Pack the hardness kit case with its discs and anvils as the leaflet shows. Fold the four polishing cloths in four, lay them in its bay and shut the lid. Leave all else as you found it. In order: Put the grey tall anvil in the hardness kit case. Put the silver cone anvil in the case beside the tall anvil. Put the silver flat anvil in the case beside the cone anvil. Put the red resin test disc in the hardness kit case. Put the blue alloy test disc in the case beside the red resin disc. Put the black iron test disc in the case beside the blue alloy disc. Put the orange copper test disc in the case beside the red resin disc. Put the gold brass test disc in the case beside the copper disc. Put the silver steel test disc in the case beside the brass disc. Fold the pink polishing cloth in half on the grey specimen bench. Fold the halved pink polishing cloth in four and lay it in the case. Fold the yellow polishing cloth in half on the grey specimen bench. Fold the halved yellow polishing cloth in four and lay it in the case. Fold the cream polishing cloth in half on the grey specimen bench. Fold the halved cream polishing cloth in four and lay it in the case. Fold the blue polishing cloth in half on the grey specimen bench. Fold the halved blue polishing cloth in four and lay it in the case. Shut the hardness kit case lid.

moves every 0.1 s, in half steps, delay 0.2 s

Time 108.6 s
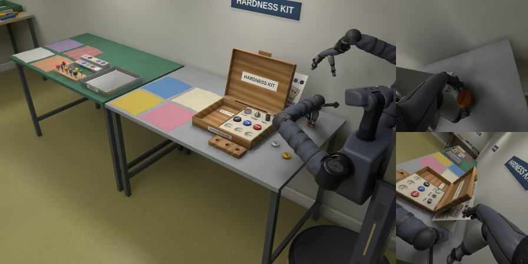C533 R657694682500600500430500571096t515488623i521606624m504606625r487607622l472604602e748677651 L659778694500600500491500400036t515480624i524429625m506428625r490460558l479460553e598728613

L456456465500498500500
L440472454e444482457
L436480448500498500500r500498499l500500499e441486452
L436482448500498500500e442488448
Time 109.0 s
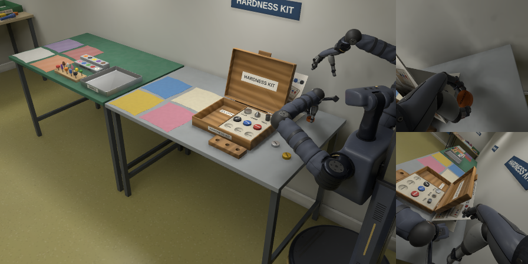C533 R658694682500600500430500571096t515488623i521606624m504606625r487607622l472604602e748677651 L654768690500600500491500400036t515480624i524429625m506428625r490458557l478459552e593723609

L438482449500496500500e444492447
L438484449e449494446
L436484448498498499500e450496442
L436484448498498499500e453498439
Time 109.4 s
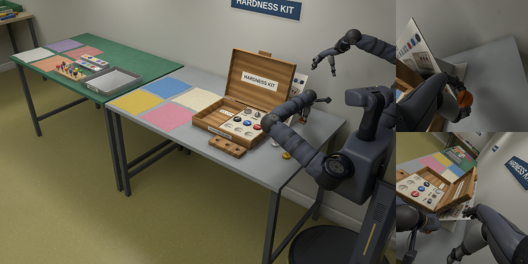C533 R657694682500600500430500571096t515488623i521606624m504606625r487607622l472604602e748677651 L640764678500600501493501400036t515480624i524429625m506428625r490457556l478459551e580721597

L435484450
L435484452499498502500
L432484454499496502500
L431486457498496499500
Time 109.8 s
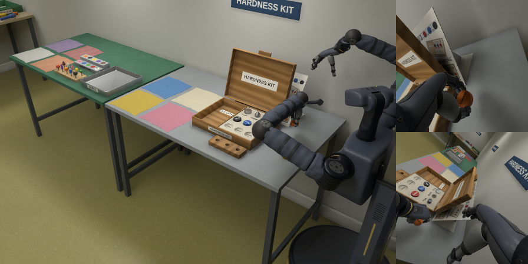C533 R657694682500600500430500571096t515488623i521606624m504606625r487607622l472604602e748677651 L624761666500600500495500400036t515480624i524429625m506428625r490457556l478459551e567721580

L427488465498496499500
L423490472500496500500e475508441
L421492477500496500500e480508446
L419494485500494500500e482514453
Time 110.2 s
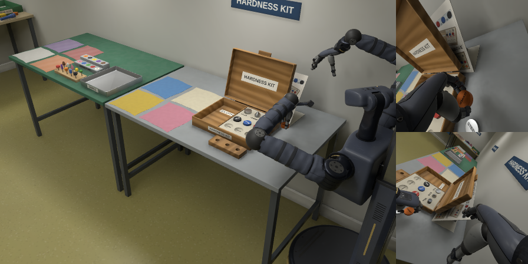C533 R657694682500600500430500571096t515488623i521606624m504606625r487607622l472604602e748677651 L611758658500600500498500400036t515480624i524429625m506428625r490457556l478459551e562723570

L419496492500494500500e486516463
L416496495499494502500e489512466
L418496495499494502500e491512473
L418498495500494500500e493512475
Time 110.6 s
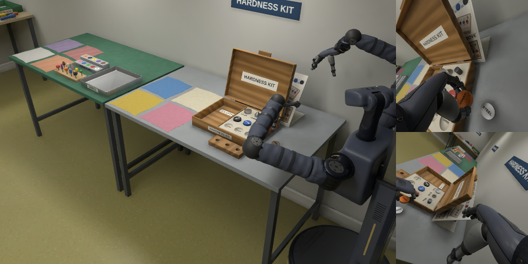C533 R657694682500600500430500571096t515488623i521606624m504606625r487607622l472604602e748677651 L593757654500600500502500400036t515480624i524429625m506428625r490457556l478459551e558726559

L418498495500494500500
L426504496
L442516498500496500500
L463528500
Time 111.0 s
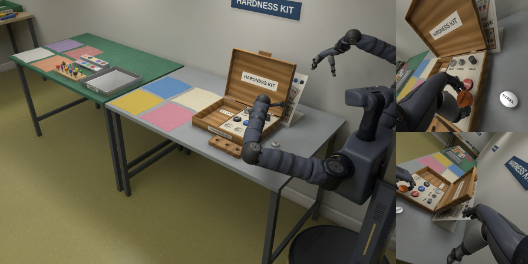C533 R657694682500600500430500571096t515488623i521606624m504606625r487607622l472604602e748677651 L575757653500600500506500400036t515480624i524429625m506428625r490457556l478459551e556729553

L484530499
L498520499
L502508499
hold
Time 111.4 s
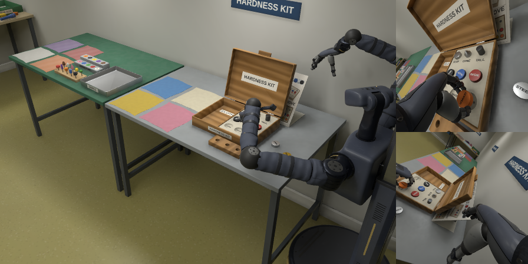C533 R657694682500600500430500571096t515488623i521606624m504606625r487607622l472604602e748677651 L566763652500600500508500400036t515480624i524429625m506428625r490457556l478459551e555733551

L500498500
hold
hold
L502500501
L502504501
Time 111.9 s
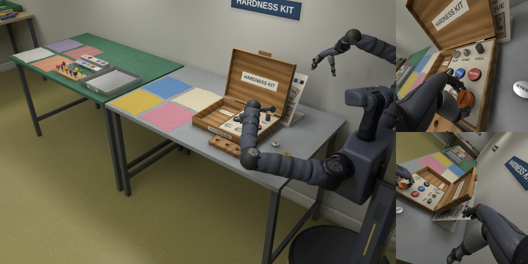C533 R657694682500600500430500571096t515488623i521606624m504606625r487607622l472604602e748677651 L566764652500600500508500400036t515480624i524429625m506428625r490457556l478459551e555733551

L500506500
L501508498
L501508498
L500506500
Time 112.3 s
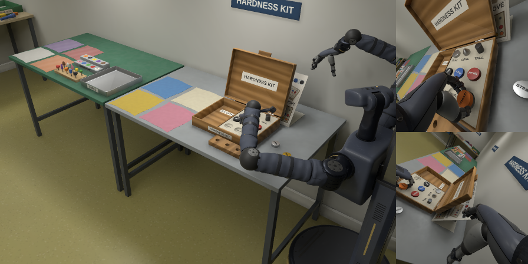C533 R657694682500600500430500571096t515488623i521606624m504606625r487607622l472604602e748677651 L566765653500600500508500400036t515480624i524429625m506428625r490457556l478459551e555734551

L500504500
hold
hold
hold
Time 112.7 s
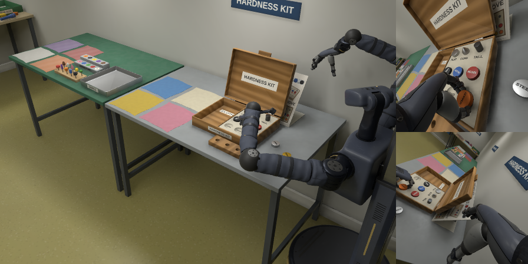C533 R657694682500600500430500571096t515488623i521606624m504606625r487607622l472604602e748677651 L566767652500600500508500400036t515480624i524429625m506428625r490457556l478459551e554735551

L500500500t501487498i499507499m500507498
Lt500499500i500501500m500501500
Lt500501500i500499500m500499500
Lt500502500i500497500m500497500
Lt500503500i500496500m500496500
Lt500507500i500492500m500492500r500501502l500501501
Lt500506500m500494500r500504504l501503503
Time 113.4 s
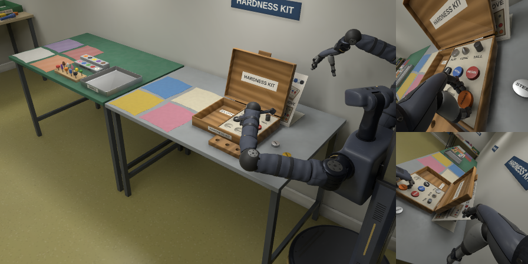C533 R657694682500600500430500571096t515488623i521606624m504606625r487607622l472604602e748677651 L566767652500600500508500400040t515482624i524427625m506426625r490457556l478459551e554735551

Lt500503500r500501505l501502505
Lm500499500r500501503
Lr500499504
Lr500499503l500500502
